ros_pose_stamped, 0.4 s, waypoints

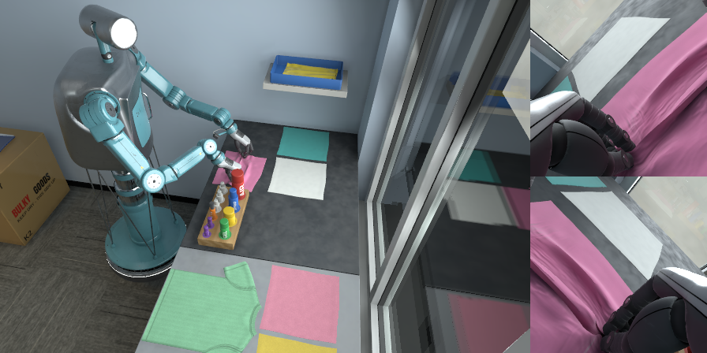R 513 -120 16, 1 0 -100, 98 -21 1, 0, tips 15 40 125, 21 53 126, 4 51 125. L 562 62 16, 1 0 -100, -94 34 -1, 0, tips 16 -47 123, 25 -56 126, 4 -59 124. Base. Camera 529 -1372 1193, 7 73 -68, 100 -8 2
right_pose: {position: {x: 0.5130, y: -0.1204, z: 0.0164}, orientation: {x: 0.779, y: 0.627, z: 0.005, w: 0.005}}
right_gripper: {position: 0.0000}
right_thumb: {thumb_x: 0.0153, thumb_y: 0.0396, thumb_z: 0.1250}
right_index: {index_x: 0.0210, index_y: 0.0528, index_z: 0.1261}
right_middle: {middle_x: 0.0041, middle_y: 0.0512, middle_z: 0.1250}
left_pose: {position: {x: 0.5623, y: 0.0619, z: 0.0157}, orientation: {x: -0.577, y: 0.817, z: -0.004, w: 0.005}}
left_gripper: {position: 0.0000}
left_thumb: {thumb_x: 0.0156, thumb_y: -0.0466, thumb_z: 0.1231}
left_index: {index_x: 0.0246, index_y: -0.0563, index_z: 0.1264}
left_middle: {middle_x: 0.0038, middle_y: -0.0590, middle_z: 0.1238}
base: {forward: 0.0000, left: 0.0000, turn_left: 0.000}

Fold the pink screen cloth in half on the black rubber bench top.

right_pose: {position: {x: 0.5106, y: -0.1200, z: 0.0133}, orientation: {x: 0.779, y: 0.627, z: 0.001, w: 0.002}}
right_thumb: {thumb_x: 0.0181, thumb_y: 0.0686, thumb_z: 0.1112}
right_index: {index_x: 0.0192, index_y: 0.0321, index_z: 0.1163}
right_middle: {middle_x: 0.0048, middle_y: 0.0429, middle_z: 0.1206}
left_pose: {position: {x: 0.5606, y: 0.0612, z: 0.0132}, orientation: {x: -0.576, y: 0.817, z: -0.001, w: 0.003}}
left_thumb: {thumb_x: 0.0182, thumb_y: -0.0702, thumb_z: 0.1109}
left_index: {index_x: 0.0195, index_y: -0.0371, index_z: 0.1177}
left_middle: {middle_x: 0.0040, middle_y: -0.0540, middle_z: 0.1218}
base: {forward: 0.0001, left: -0.0001, turn_left: 0.000}
